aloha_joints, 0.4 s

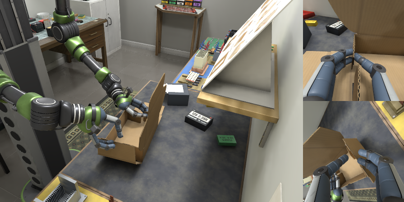R joints 12 -14 105 69 -60 86, 504 -176 162, 50 29 -81, -42 -74 -52, 22, tips 0 -21 145, 12 20 146, -12 16 146. L joints -10 -17 76 112 -30 -18, 488 114 58, 92 5 -38, 6 -100 1, 0, tips 0 7 145, 12 -7 146, -12 -8 147. Torso joints 792. Base. Camera 814 -631 691, -30 77 -57, 92 39 3
[-0.176, -0.299, 1.333, 1.963, -0.526, -0.320, 0.00, 0.000, 0.007, 0.145, 0.012, -0.007, 0.146, -0.012, -0.008, 0.147, 0.201, -0.248, 1.834, 1.211, -1.047, 1.497, 0.17, 0.000, -0.021, 0.145, 0.012, 0.020, 0.146, -0.012, 0.016, 0.146, 0.792, 0.000, 0.000, 0.000]

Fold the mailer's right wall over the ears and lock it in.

[-0.178, -0.291, 1.287, 2.066, -0.550, -0.437, 0.00, 0.000, -0.016, 0.131, 0.012, 0.010, 0.138, -0.012, 0.010, 0.138, 0.006, -0.280, 1.720, 1.565, -0.845, 1.156, 0.18, 0.000, -0.021, 0.145, 0.012, 0.020, 0.146, -0.012, 0.018, 0.146, 0.792, 0.000, 0.000, 0.000]
